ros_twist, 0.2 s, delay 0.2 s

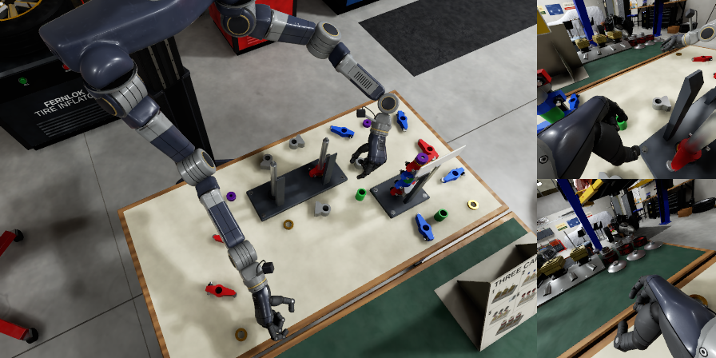R 736 -277 68, 76 35 -55, 42 -91 0, 28, tips 16 17 107, 16 76 107, 6 43 75, -10 40 66, -21 39 60. L 581 246 99, -26 -40 -88, -83 56 -1, 33, tips 15 -14 125, 15 -80 125, 6 -43 74, -10 -40 66, -22 -39 59. Base. Camera 783 -393 1094, -35 35 -87, 73 68 -2

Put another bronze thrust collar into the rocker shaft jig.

right_twist: {linear: {x: -0.050, y: -0.082, z: -0.042}, angular: {x: -0.13, y: 0.20, z: 0.51}}
right_gripper: {position: 0.028}
right_thumb: {thumb_x: 0.000, thumb_y: 0.000, thumb_z: 0.000}
right_index: {index_x: 0.000, index_y: 0.000, index_z: 0.000}
right_middle: {middle_x: 0.000, middle_y: 0.000, middle_z: 0.000}
right_ring: {ring_x: 0.000, ring_y: 0.000, ring_z: 0.000}
right_little: {little_x: 0.000, little_y: 0.000, little_z: 0.000}
left_twist: {linear: {x: 0.000, y: 0.000, z: 0.000}, angular: {x: 0.00, y: 0.00, z: 0.00}}
left_gripper: {position: 0.033}
left_thumb: {thumb_x: 0.000, thumb_y: 0.000, thumb_z: 0.000}
left_index: {index_x: 0.000, index_y: 0.000, index_z: 0.000}
left_middle: {middle_x: 0.000, middle_y: 0.000, middle_z: 0.000}
left_ring: {ring_x: 0.000, ring_y: 0.000, ring_z: 0.000}
left_little: {little_x: 0.000, little_y: 0.000, little_z: 0.000}
cmd_vel: {linear: {x: 0.000, y: 0.000}, angular: {z: 0.00}}
